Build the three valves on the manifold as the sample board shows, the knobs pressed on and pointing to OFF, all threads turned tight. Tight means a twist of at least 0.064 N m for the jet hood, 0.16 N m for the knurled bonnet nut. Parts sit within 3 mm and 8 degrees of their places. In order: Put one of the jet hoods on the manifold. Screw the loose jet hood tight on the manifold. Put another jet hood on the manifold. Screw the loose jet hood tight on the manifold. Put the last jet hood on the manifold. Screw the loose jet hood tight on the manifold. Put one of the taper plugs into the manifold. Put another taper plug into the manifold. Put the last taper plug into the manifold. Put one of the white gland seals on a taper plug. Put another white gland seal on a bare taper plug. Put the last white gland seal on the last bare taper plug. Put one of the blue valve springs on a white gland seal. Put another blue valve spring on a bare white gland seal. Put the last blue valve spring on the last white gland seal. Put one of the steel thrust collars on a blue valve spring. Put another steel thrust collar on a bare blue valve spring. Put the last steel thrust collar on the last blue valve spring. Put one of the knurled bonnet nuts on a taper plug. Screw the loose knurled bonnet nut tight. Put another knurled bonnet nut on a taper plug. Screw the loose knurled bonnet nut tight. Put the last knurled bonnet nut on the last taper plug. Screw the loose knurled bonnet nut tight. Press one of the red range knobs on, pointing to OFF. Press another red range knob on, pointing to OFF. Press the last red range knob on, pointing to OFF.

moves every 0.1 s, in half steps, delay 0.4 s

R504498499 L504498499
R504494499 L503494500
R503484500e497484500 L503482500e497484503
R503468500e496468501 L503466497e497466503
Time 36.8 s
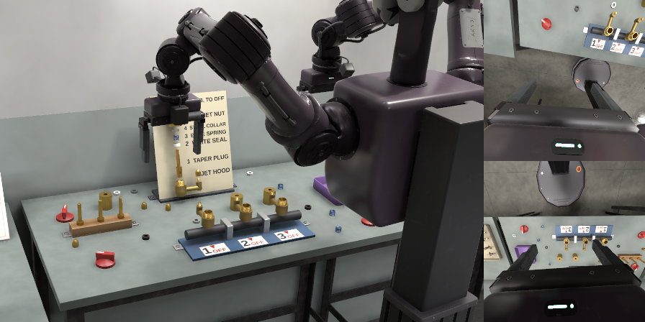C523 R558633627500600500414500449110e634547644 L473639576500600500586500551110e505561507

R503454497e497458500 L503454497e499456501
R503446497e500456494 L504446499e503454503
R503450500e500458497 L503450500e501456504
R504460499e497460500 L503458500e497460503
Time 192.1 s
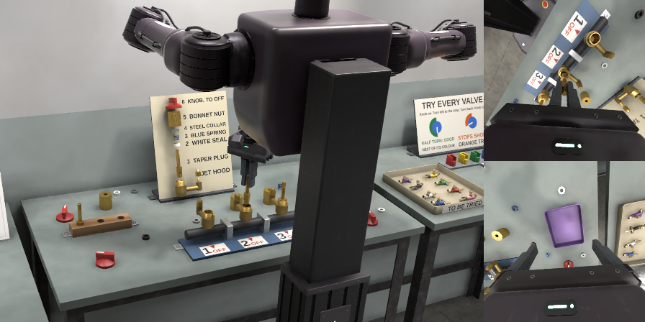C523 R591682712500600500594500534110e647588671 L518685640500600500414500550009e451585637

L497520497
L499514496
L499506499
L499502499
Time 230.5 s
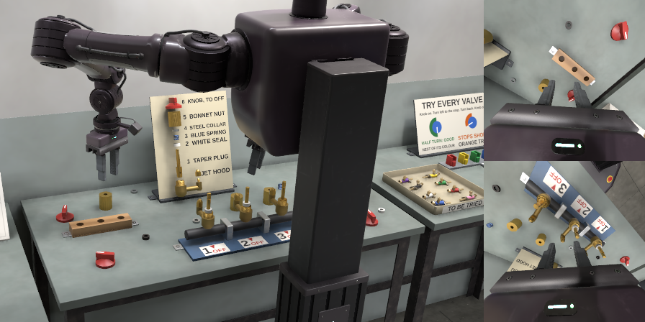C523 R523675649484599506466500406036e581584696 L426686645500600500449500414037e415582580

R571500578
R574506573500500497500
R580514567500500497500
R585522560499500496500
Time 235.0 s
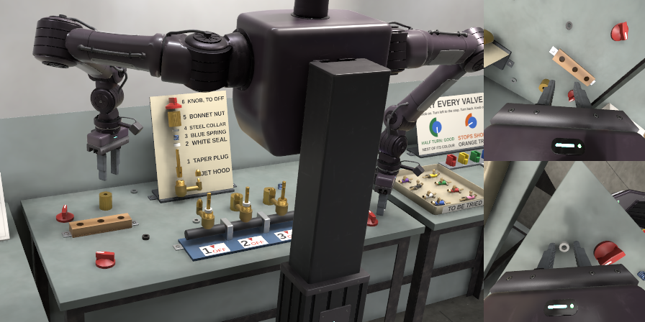C523 R620722687500600500466500406036e655590661 L426686645500600500449500414037e415582580

hold
hold
R493478498
R483458497
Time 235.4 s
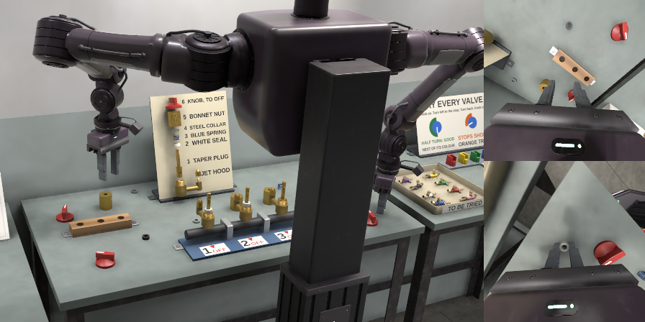C523 R620722687500600500466500406018e655590661 L426686645500600500449500414037e415582580

R462444495
R442438494
R425440491
R414444488
R409448482
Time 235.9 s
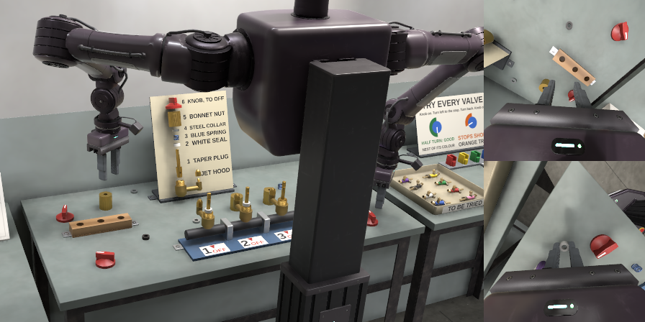C523 R617716687500600500466500406018e656589658 L426686645500600500449500414037e415582580

R409452476
R412458471e459514553
R412460468e452514559
R411462461e440510568
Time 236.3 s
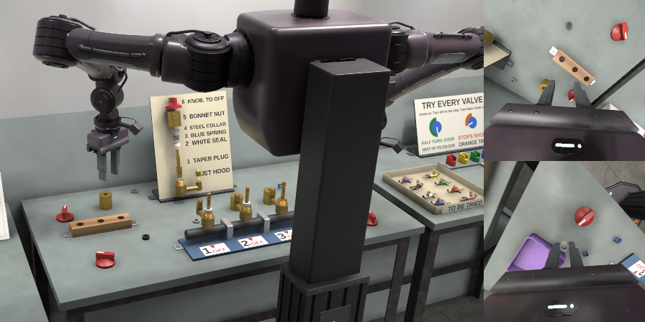C523 R600703685500600500466500406018e656589659 L426686645500600500449500414037e415582580

R409462459e427502574
R412466454e416502574
R415468448e403502569
R417472441e395506563
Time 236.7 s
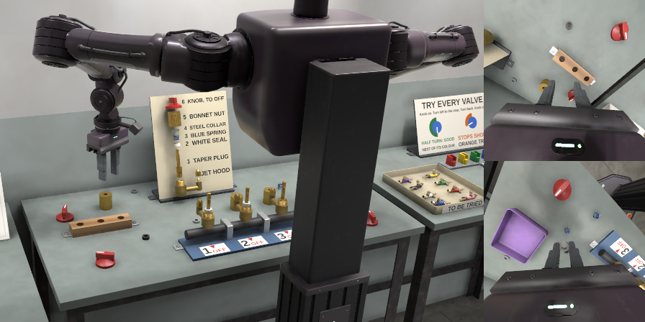C523 R580694678500600500466500406018e648591670 L426686645500600500449500414037e415582580

R420474438e381494557
R428480438e373480546
R437486442e377472533
R455496452e402478516
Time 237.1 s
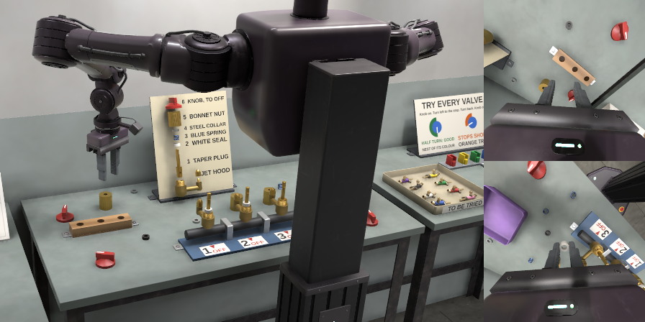C523 R561686668500600500466500406018e629591686 L426686645500600500449500414037e415582580

R471504467e439494508
R488504484e472498502
Re496498501
R503500500
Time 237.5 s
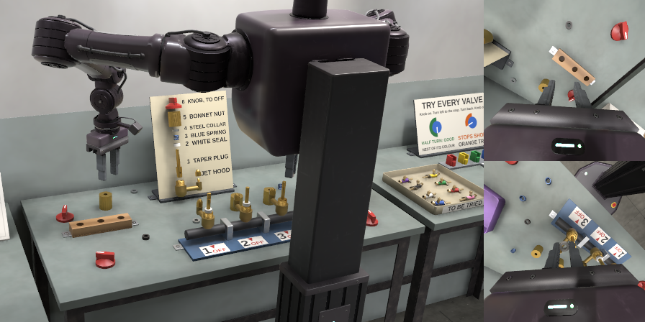C523 R544683654500600500466500406018e597587696 L426686645500600500449500414037e415582580

hold
hold
hold
R504500499
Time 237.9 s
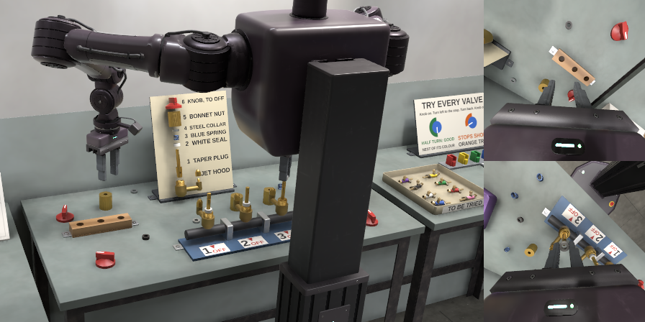C523 R542684652500600500466500406018e594587697 L426686645500600500449500414037e415582580

hold
hold
R504500499
hold
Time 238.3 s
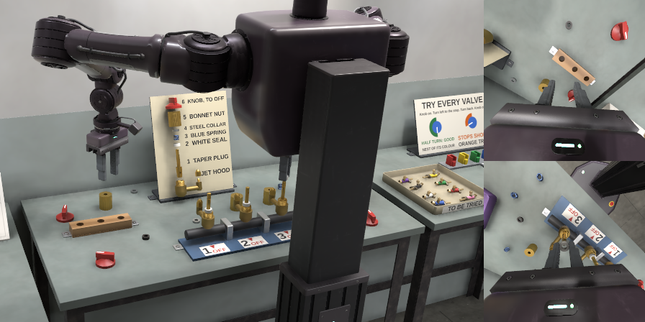C523 R542684652500600500466500406018e594587697 L426686645500600500449500414037e415582580

hold
R501502499
R501506499
R501508499
R501508499
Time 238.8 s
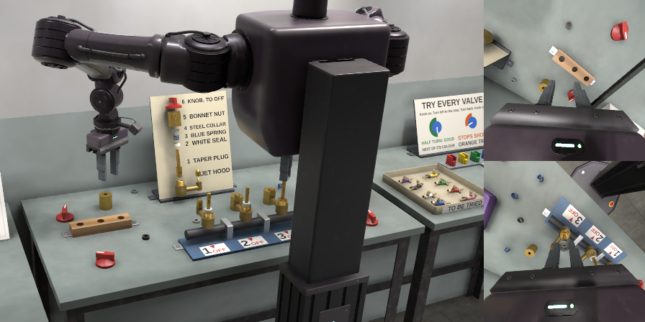C523 R543684652500600500466500406018e594587697 L426686645500600500449500414037e415582580

R501508499
R503506500
R503504500
hold
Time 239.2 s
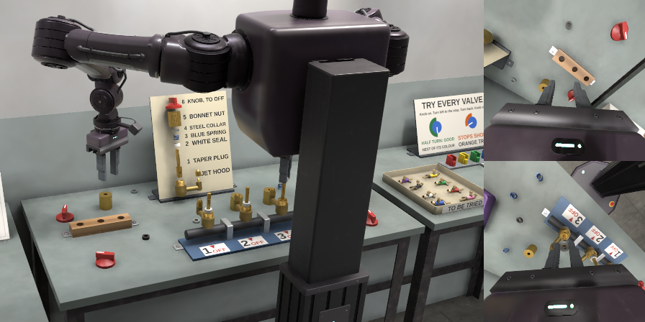C523 R542685652500600500466500406018e594588697 L426686645500600500449500414037e415582580

hold
hold
R503508497
R504518496
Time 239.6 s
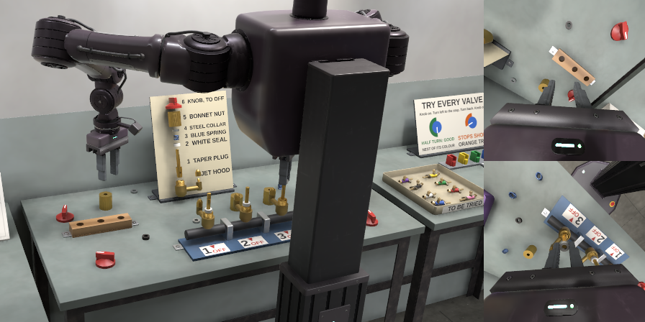C523 R542687652500600500466500406018e594589697 L426686645500600500449500414037e415582580

R504528496
R503534497
R501536499
R501532501
R503526500
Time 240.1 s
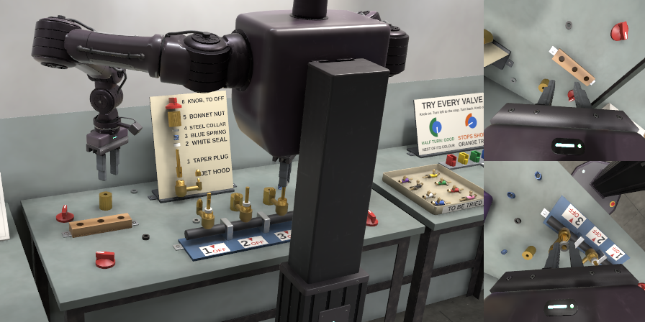C523 R543689652500600500466500406018e593590697 L426686645500600500449500414037e415582580

R501518499500500500515
R501508499
hold
hold
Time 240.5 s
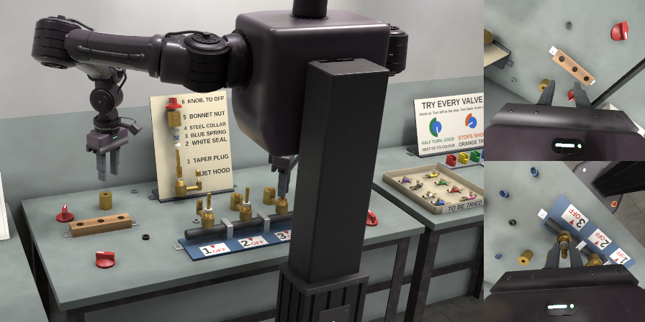C523 R542696652500600500466500406018e593595696 L426686645500600500449500414037e415582580

hold
hold
hold
hold
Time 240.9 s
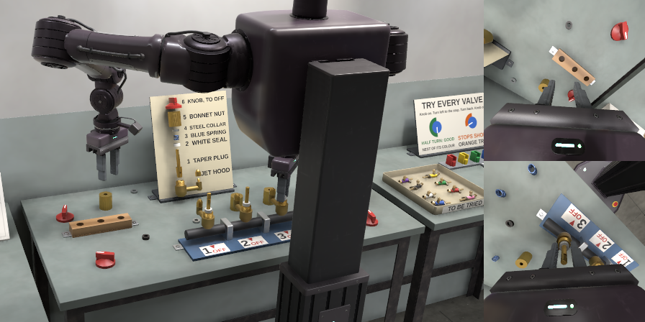C523 R542699652500600500466500406032e592597696 L426686645500600500449500414037e415582580

R503476500
R501448504e507464504
R497426514e511446506
R492416527e517440503
R487428553500500500500
R486450579
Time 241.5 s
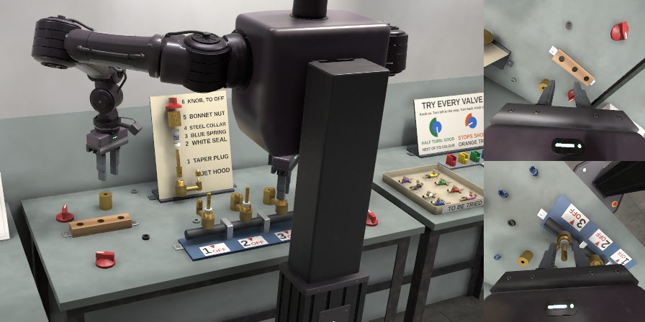C523 R542695652500600500466500406033e593596696 L426686645500600500449500414037e415582580

R493484595
R501516600
R511538599e526508495
R517548594e517512498
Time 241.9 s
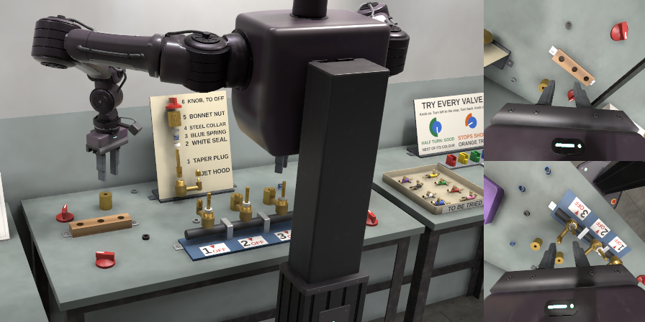C523 R540679661500600500466500406033e597584697 L426686645500600500449500414037e415582580

R520554588e516520499
R523560583e506522500 Le500500506
R523566580e497526500
R520564580e486524502
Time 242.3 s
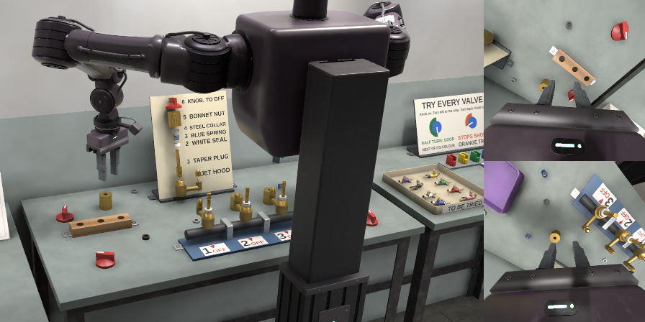C523 R540684683500600499466499406033e605583695 L426686645500600500449500414037e415582580

R516564573
R512560565
R510546548
R505532531
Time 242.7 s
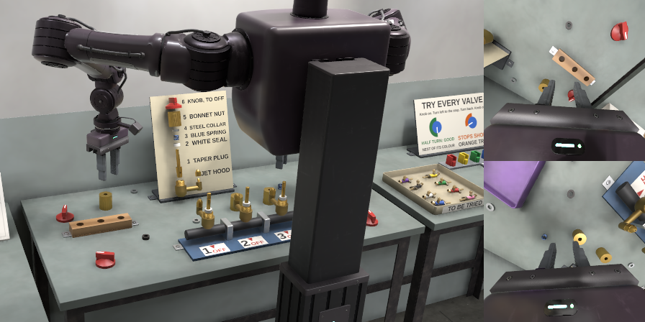C523 R544697702500600499466500406033e607587695 L426686645500600500449500414037e415582580

R502514514
hold
hold
R501498499
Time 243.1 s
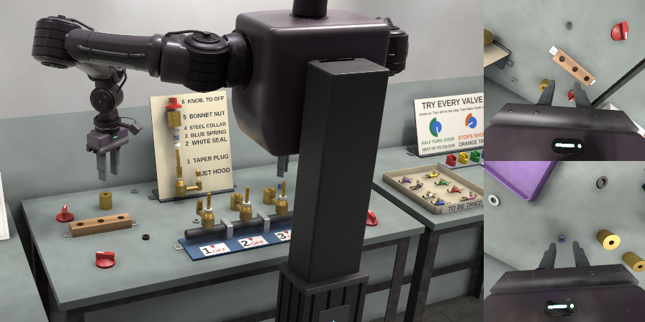C523 R547709716500600500466500406033e603593695 L426686645500600500449500414037e415582580

R500502500
R500516500
R499532499
R500540497
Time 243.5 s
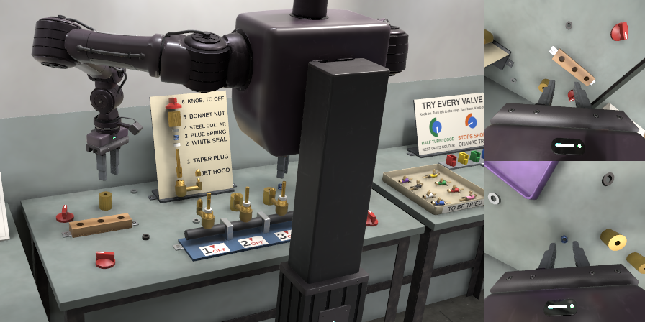C523 R547710717500600500466500406033e602595695 L426686645500600500449500414037e415582580

R501538499
R501530499
R501518499
R501508499
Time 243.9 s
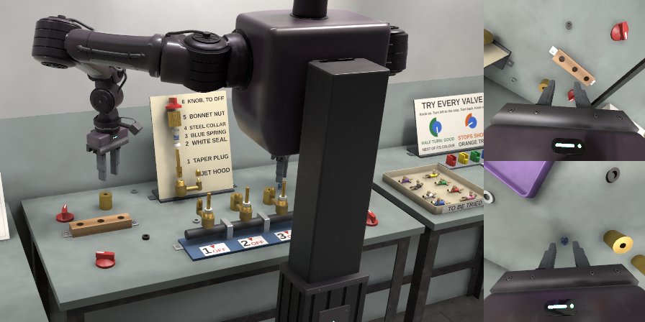C523 R546715717500600500466500406033e600597695 L426686645500600500449500414037e415582580

hold
hold
R503498497500500500480
hold
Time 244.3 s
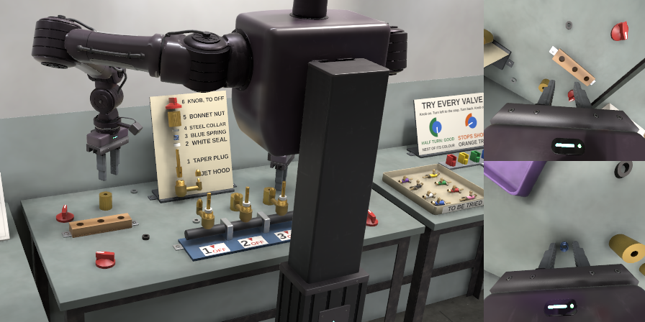C523 R546721717500600500466500406033e597601695 L426686645500600500449500414037e415582580

hold
hold
hold
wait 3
R497480491
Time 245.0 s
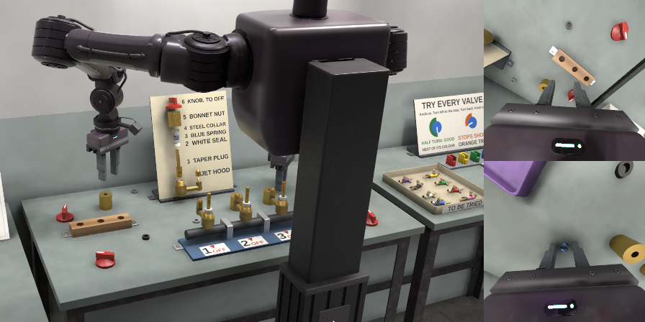C523 R546721717500600500466500406024e598601695 L426686645500600500449500414037e415582580

R491458481e504474504
R478444463e500468506
R469440441
R460442428
R454448419
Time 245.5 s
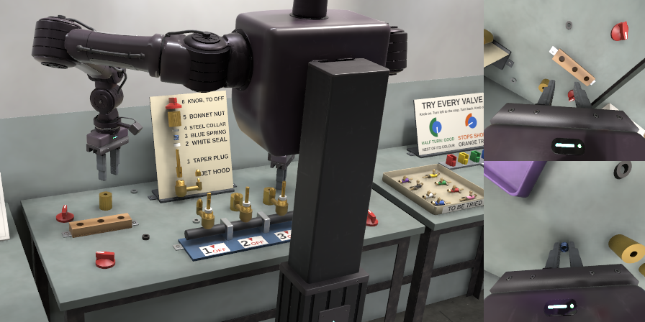C523 R546720716500600500466500406016e598601695 L426686645500600500449500414037e415582580

R450452415
R452458414e463488505
R452462414e453492503
R450462412e446494501
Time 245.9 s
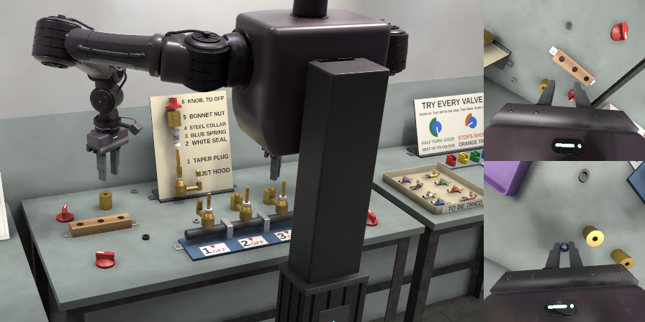C523 R539707705500600500466500406016e599594696 L426686645500600500449500414037e415582580

R450464412
R450468412
R449470411
R449470411
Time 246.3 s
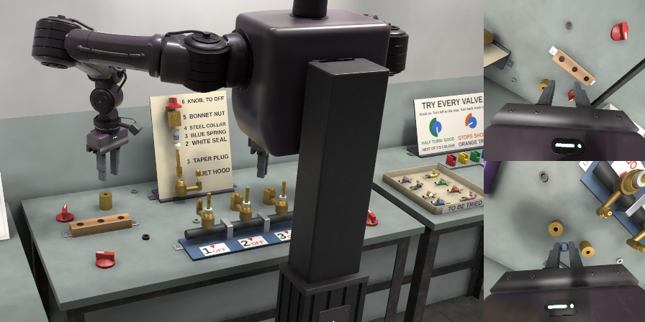C523 R528698686500600500466500406016e592592696 L426686645500600500449500414037e415582580

R447472409e411484479
R449474408e409474473
R450476409e413484466
R449478411e414486458
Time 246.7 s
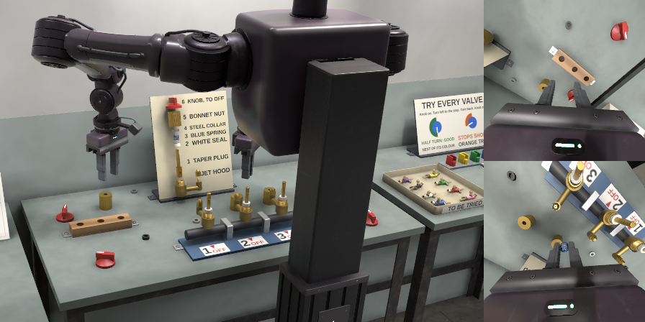C523 R516691667500600500466500406016e577592695 L426686645500600500449500414037e415582580

R453482415e417478452
R457488422e426488451
R466498441
R480504461
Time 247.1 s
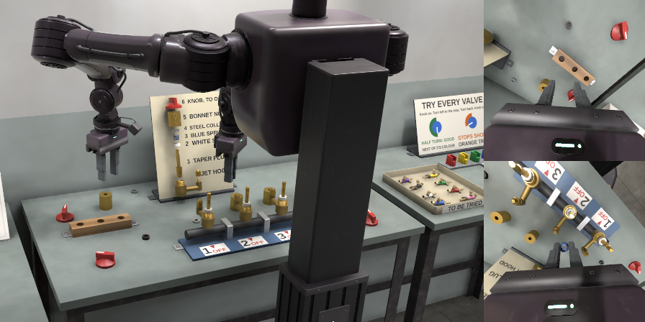C523 R504685647500600500466500406016e558589689 L426686645500600500449500414037e415582580

R493502481
R500500494
hold
hold
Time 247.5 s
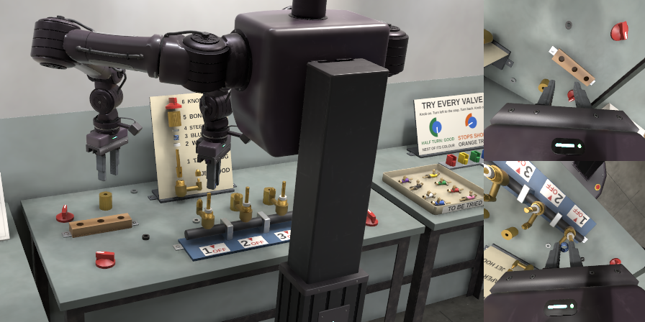C523 R494683630501600500466500406016e542587679 L426686645500600500449500414037e415582580

R501502499
R503506500
R504508499501500501500
R504508499
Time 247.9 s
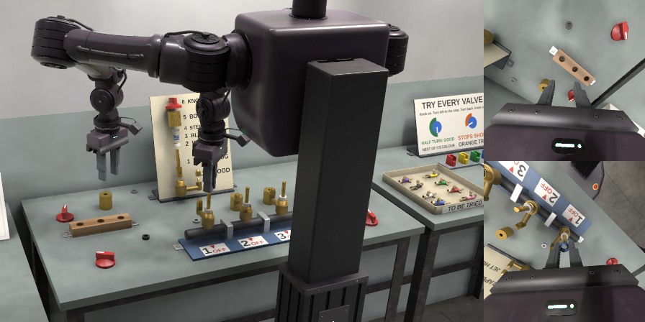C523 R493683628500600500466500406016e540588677 L426686645500600500449500414037e415582580

R504508499
R503506500
hold
R501500499
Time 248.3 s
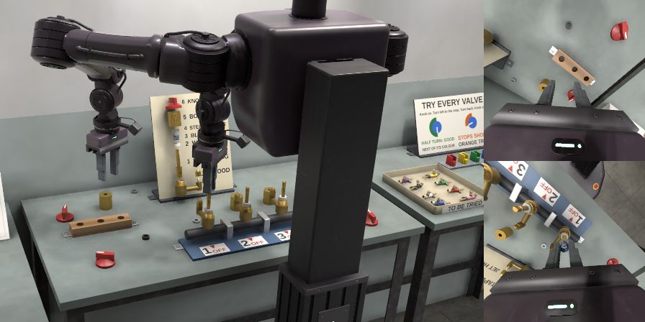C523 R493685628500600500466500406016e540589677 L426686645500600500449500414037e415582580

hold
hold
R504506496
R504516496
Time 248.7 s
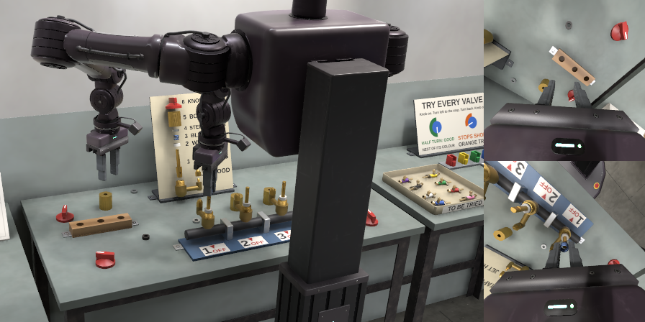C523 R493686628500600500466500406016e540589677 L426686645500600500449500414037e415582580

R503524497
R503528500
R503528500
R501526501
R501520501
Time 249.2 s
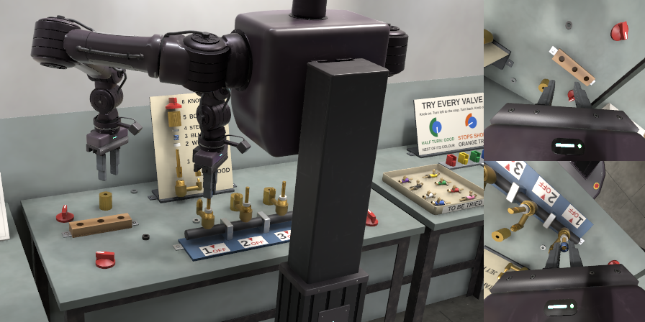C523 R493688628500600500466500406016e540591677 L426686645500600500449500414037e415582580

R503514500500500500517
Re503512500
hold
R504500499
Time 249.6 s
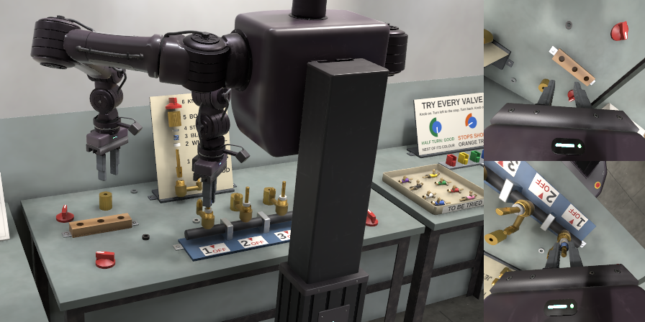C523 R493694628500600500466500406016e539594676 L426686645500600500449500414037e415582580

hold
hold
hold
hold
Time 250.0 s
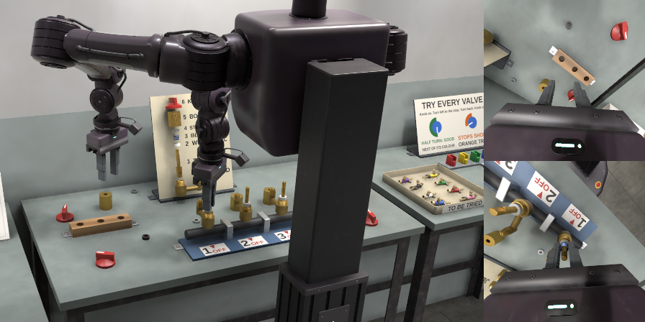C523 R493696628500600500466500406016e540596676 L426686645500600500449500414037e415582580

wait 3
R504474502
R508446503
R519426512
R533418524e529436531
